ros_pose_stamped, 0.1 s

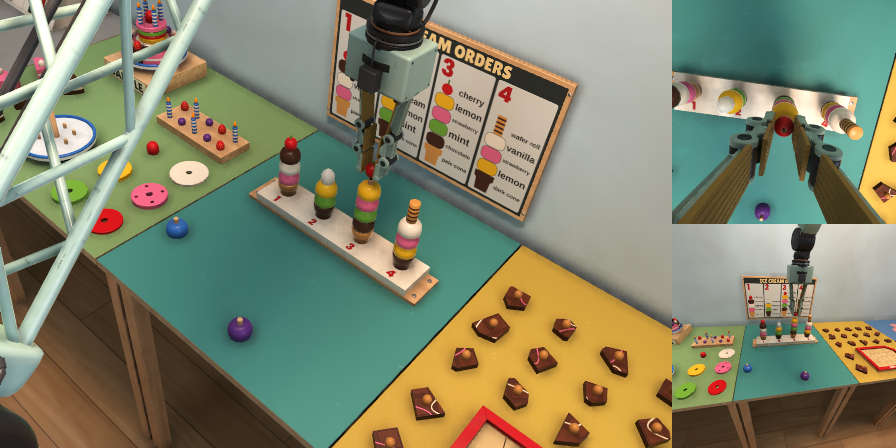R 829 196 217, 0 0 -100, 0 -100 0, 24. Camera 62 -288 883, 60 43 -67, 64 -76 9
pose: {position: {x: 0.8286, y: 0.1959, z: 0.2170}, orientation: {x: 1.000, y: 0.000, z: -0.001, w: 0.000}}
gripper: {position: 0.0238}

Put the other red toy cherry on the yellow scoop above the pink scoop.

pose: {position: {x: 0.8285, y: 0.1958, z: 0.2155}, orientation: {x: 1.000, y: 0.000, z: -0.001, w: 0.000}}
gripper: {position: 0.0142}
